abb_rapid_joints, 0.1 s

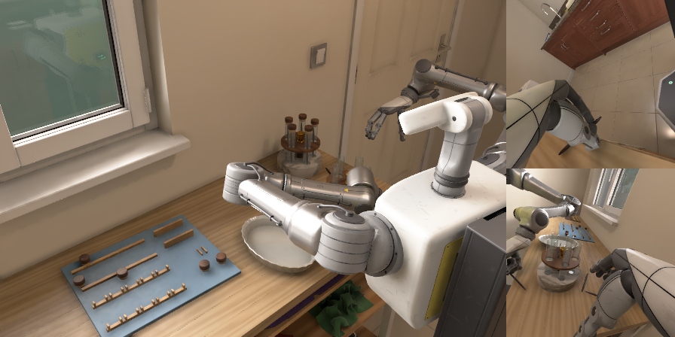R joints 59 85 -49 93 142 -76 -45, 559 -367 1025, -24 28 -93, 35 92 18, 104, tips 9 -10 133, 25 112 135, 6 113 135, -11 113 131. L joints 79 22 -91 129 60 -43 -3, 319 -172 847, 16 -13 -98, 62 78 0, 0, tips 18 -43 122, 19 -60 123, 7 -48 70, -11 -45 63. Torso joints 664. Base. Camera -424 741 1799, 73 -42 -54, -51 -86 -1
T_ROB_R: MoveAbsJ [59.5,84.5,-48.9,92.8,142.0,-76.0,-44.9], vmax, fine, tool0;
T_ROB_R: g_MoveTo 103.7;
T_ROB_R: Set_thumb [8.8,-10.0,133.1];
T_ROB_R: Set_index [24.9,112.3,134.9];
T_ROB_R: Set_middle [6.5,112.7,135.3];
T_ROB_R: Set_ring [-11.3,113.1,131.3];
T_ROB_L: MoveAbsJ [79.2,21.8,-90.9,129.0,60.1,-43.3,-3.0], vmax, fine, tool0;
T_ROB_L: g_MoveTo 0.0;
T_ROB_L: Set_thumb [18.4,-42.9,122.2];
T_ROB_L: Set_index [19.3,-59.8,123.4];
T_ROB_L: Set_middle [7.2,-48.0,70.4];
T_ROB_L: Set_ring [-10.6,-44.6,62.8];
Set_torso [664.5];
Set_base [0.0,0.0,0.0];

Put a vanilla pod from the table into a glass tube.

T_ROB_R: Set_thumb [8.8,-9.9,133.1];
T_ROB_R: Set_index [24.9,112.2,134.9];
T_ROB_R: Set_middle [6.5,112.7,135.4];
T_ROB_R: Set_ring [-11.4,113.0,131.4];
T_ROB_L: MoveAbsJ [81.6,22.4,-90.3,130.0,61.9,-42.6,-2.3], vmax, fine, tool0;
T_ROB_L: Set_thumb [18.3,-47.4,120.5];
T_ROB_L: Set_index [19.6,-56.0,121.8];
T_ROB_L: Set_middle [7.2,-48.4,69.5];
T_ROB_L: Set_ring [-10.6,-45.5,62.1];
Set_base [-0.1,0.0,0.0];
